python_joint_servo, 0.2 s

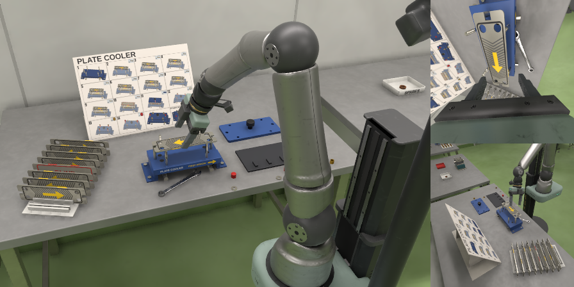R joints 58 10 -20 120 36 33 73, 210 -460 161, 34 -31 -89, 2 95 -32, 72. Torso joints 462. Camera 461 558 856, -27 -77 -57, -95 32 2
arm.servo_j([1.016, 0.183, -0.350, 2.090, 0.636, 0.573, 1.271])
arm.gripper.move(0.072)
torso.move(0.462)

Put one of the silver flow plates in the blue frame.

arm.servo_j([0.982, 0.312, -0.416, 1.873, 0.451, 0.878, 1.502])
